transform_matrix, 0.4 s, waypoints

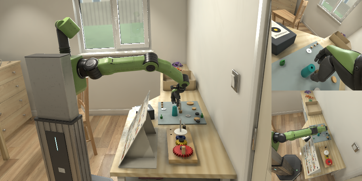R 403 -599 101, 0 0 -100, 85 53 0, 44, tips 15 17 124, 24 77 125, 7 77 125, -10 40 66. Base. Camera -1111 -880 737, 88 34 -32, 34 -94 -6
matrix: -0.527 0.850 -0.004 0.403 0.850 0.527 -0.002 -0.599 0.001 -0.005 -1.000 0.101; gripper: 0.044; thumb: 0.015 0.017 0.124; index: 0.024 0.077 0.125; middle: 0.007 0.077 0.125; ring: -0.010 0.040 0.066
base: 0.000 0.000 0.000

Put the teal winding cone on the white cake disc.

matrix: -0.391 0.920 0.002 0.401 0.920 0.391 0.003 -0.592 0.002 0.003 -1.000 0.071; middle: 0.006 0.077 0.125; ring: -0.010 0.040 0.065
